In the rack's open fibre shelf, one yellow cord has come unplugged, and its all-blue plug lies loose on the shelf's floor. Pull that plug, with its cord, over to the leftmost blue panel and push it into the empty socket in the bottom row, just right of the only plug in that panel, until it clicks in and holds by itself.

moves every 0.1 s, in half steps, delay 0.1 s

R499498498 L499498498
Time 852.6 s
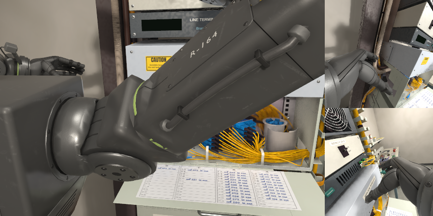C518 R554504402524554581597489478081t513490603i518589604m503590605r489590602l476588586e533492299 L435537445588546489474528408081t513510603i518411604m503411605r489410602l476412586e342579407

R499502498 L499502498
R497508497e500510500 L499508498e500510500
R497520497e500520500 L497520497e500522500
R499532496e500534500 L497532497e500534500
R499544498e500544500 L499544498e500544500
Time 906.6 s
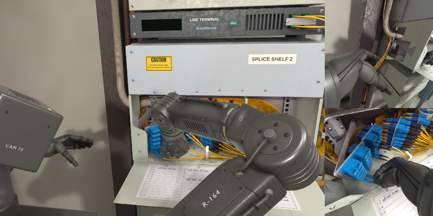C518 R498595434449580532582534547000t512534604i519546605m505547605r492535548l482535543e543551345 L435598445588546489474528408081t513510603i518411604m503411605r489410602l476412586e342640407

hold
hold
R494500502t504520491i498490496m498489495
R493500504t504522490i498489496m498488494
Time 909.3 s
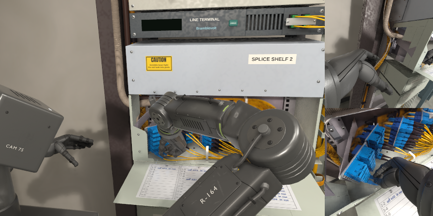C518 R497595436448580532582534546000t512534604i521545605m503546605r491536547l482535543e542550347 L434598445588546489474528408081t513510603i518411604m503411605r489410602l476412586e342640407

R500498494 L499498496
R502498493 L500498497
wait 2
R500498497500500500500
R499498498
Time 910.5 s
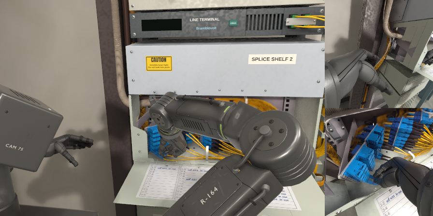C518 R497595436448579532582534546000t513534604i521546605m504548606r491536547l482535543e542550347 L434598445588546489474528408081t513510603i518411604m503411605r489410602l476412586e342640407

Rt500498500i500502500m499501499
Rt500497500i500502500m499502499
Rt500494500i500505499m500504499r500499502l500499502
Rt499492501i499504500m501505500
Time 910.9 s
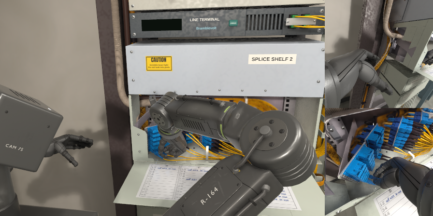C518 R497595436448580532582534547006t513532604i521549605m503551605r491536547l482535543e542550347 L434598445588546489474528408081t513510603i518411604m503411605r489410602l476412586e342640407

Rt499492501m502503500r500498505l501498505
Rt499497500m502500500r500500504l500500503
Rr500500503l501499504
Rt500501500r500500502
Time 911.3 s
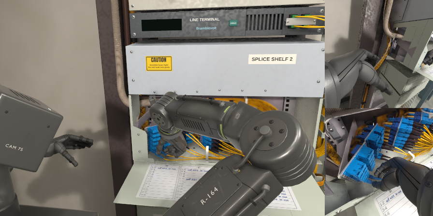C518 R497595436448580532582534547014t512526604i520553605m505553605r491535553l482533548e542550347 L434598445588546489474528408081t513510603i518411604m503411605r489410602l476412586e342640407

Rl501499502
Rr500500502l500500501
Rr500500501l500500501
hold
Rr500499501
R505486490511500498500
R513468481524502495500
R521456466529502493500
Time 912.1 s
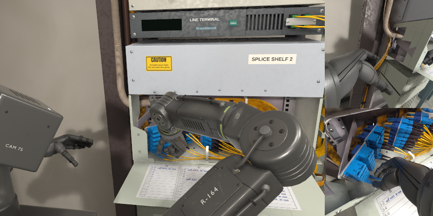C518 R497594435449579534582533547014t512526605i520553605m506552605r492534555l482533550e543551345 L434598445588546489474528408081t513510603i518411604m503411605r489410602l476412586e342640407

R529454451527504495500
R534458441521504497500
R535460437517502498500
R536462434514502498500e533556434
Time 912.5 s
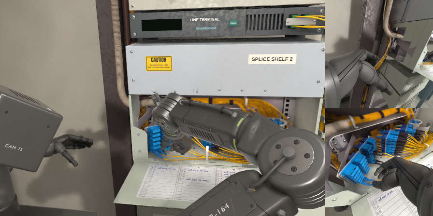C518 R502587428452574546583523550014t512526605i520553605m506552605r492534555l482533550e549558334 L434598445588546489474528408081t513510603i518411604m503411605r489410602l476412586e342640407

R536464434511502498500e523548432
R536464431511502498500e515544429
R536464434511502498500e510544430
R526472448e506534447
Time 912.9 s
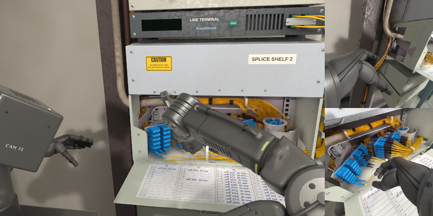C518 R509580417453571553584518551014t512526605i520553605m506552605r492534555l482533550e552566322 L434598445588546489474528408081t513510603i518411604m503411605r489410602l476412586e342640407

Re503518470
hold
R499498496500500500500
hold
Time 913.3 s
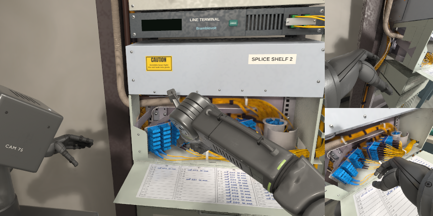C518 R511578414453570554584517551014t512526605i520553605m506552605r492534555l482533550e553568319 L434598445588546489474528408081t513510603i518411604m503411605r489410602l476412586e342640407

hold
hold
hold
hold
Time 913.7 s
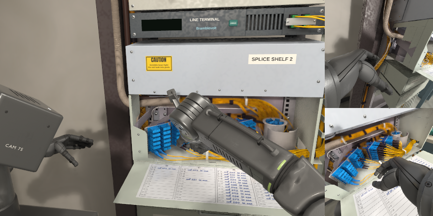C518 R511578413453570554584517551014t512526605i520553605m506552605r492534555l482533550e553568319 L434598445588546489474528408081t513510603i518411604m503411605r489410602l476412586e342640407

hold
hold
hold
hold
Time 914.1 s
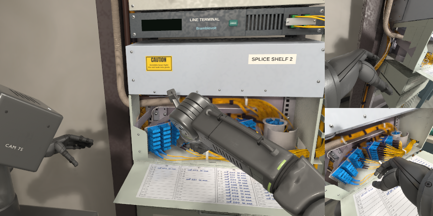C518 R511578413453570554584517551014t512526605i520553605m506552605r492534555l482533550e553568319 L434598445588546489474528408081t513510603i518411604m503411605r489410602l476412586e342640407

done
